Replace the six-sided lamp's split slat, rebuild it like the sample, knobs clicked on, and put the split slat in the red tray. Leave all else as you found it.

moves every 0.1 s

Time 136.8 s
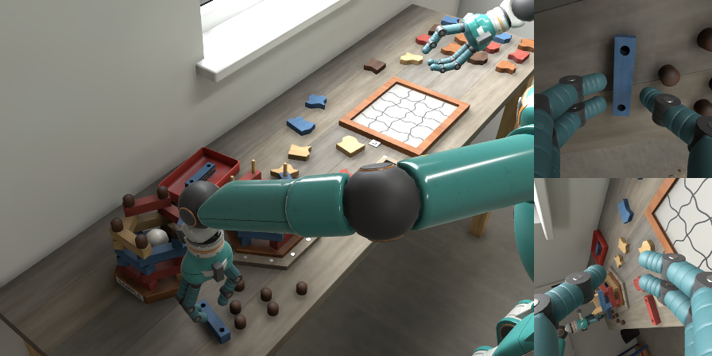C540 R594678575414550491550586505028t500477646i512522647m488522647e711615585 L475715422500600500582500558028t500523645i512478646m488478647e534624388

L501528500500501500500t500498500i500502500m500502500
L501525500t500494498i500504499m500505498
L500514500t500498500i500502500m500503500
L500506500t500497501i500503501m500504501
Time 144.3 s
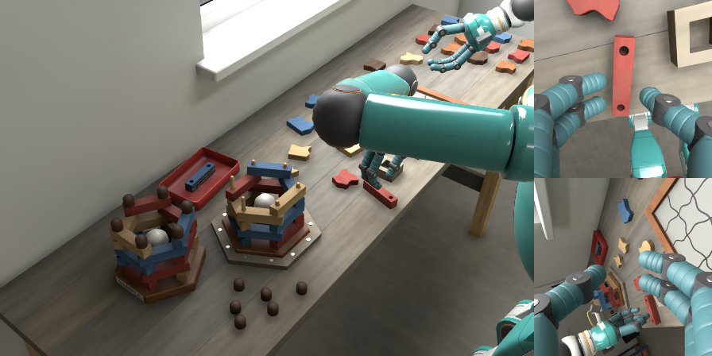C540 R594678575414550491550586505028t500477646i512522647m488522647e711615585 L562714507500600500581500558029t500523645i512478646m488478646e528632445

L500516499
L501529498t500498500i500502500m500502500
L501526498t500494498i500505499m500505499
L500514500500501500500t500497500i500503500m500503500
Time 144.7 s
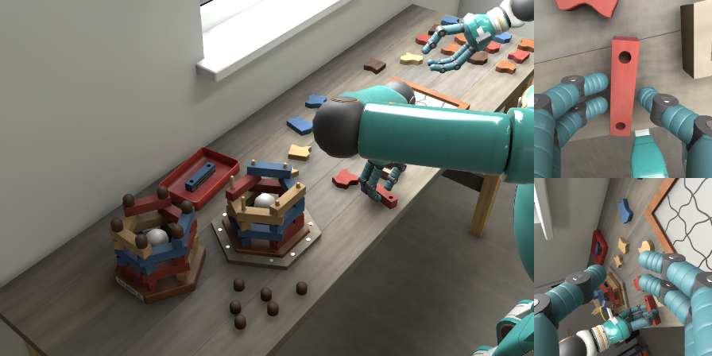C540 R594678575414550491550586505028t500477646i512522647m488522647e711615585 L562723507500600500581500558023t500520644i512480646m488480646e528637445

L500506500t500496500i500504500m500504500
Lt500498501i500503501m500504501
Lt500500501i500501500m500501500
Lt500487495i500510496m500510496
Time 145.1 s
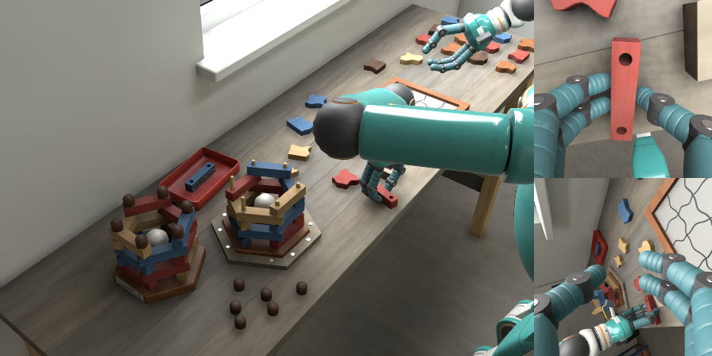C540 R594678575414550491550586505028t500477646i512522647m488522647e711615585 L562724507500600500582500558019t500518645i512483646m488483647e528638446

Lt500474487i500520491m500519491
L500497500t500471484i500522490m500522490
L500485501t500475486i500521491m500521491
L497472500t500475487
